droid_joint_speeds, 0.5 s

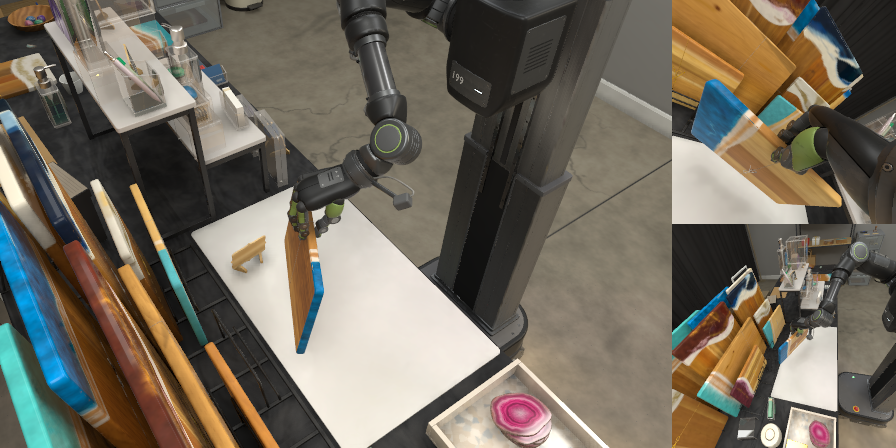R joints 120 -1 54 91 74 74 -62, 538 69 249, 19 -9 -98, 89 -40 21, 9, tips 17 36 113, 25 61 112, 7 61 114, -12 60 111, -28 58 99. Torso joints 834. Camera 884 635 961, -40 -56 -72, -82 57 1

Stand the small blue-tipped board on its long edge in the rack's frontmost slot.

[-0.03, 0.22, -0.19, -0.02, -0.61, -0.87, -0.41, 1.00, 0.000, 0.000, 0.000, 0.000, 0.000, 0.000, 0.000, 0.000, 0.000, 0.000, 0.000, 0.000, 0.000, 0.000, 0.000, 0.000]
